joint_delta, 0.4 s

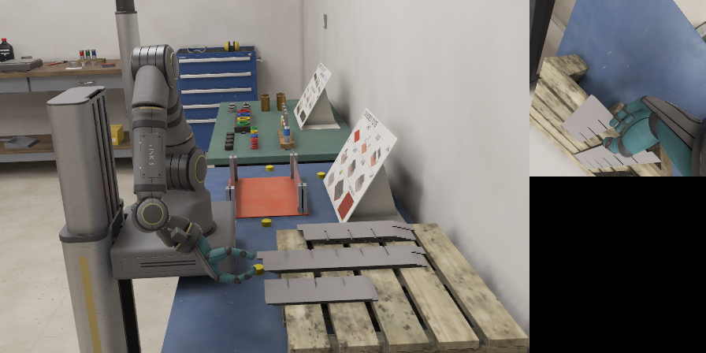R joints 112 13 14 140 -117 -58 -146, 212 -276 934, 100 -2 0, 0 1 -100, 18, tips 13 24 104, 20 54 105, 5 55 105. Torso joints 531. Base. Camera 220 -1253 1444, 3 95 -32, 100 -4 -3

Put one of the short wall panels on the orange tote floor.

R504621532488555583405501t500500500i500500500m500499500 B500500500
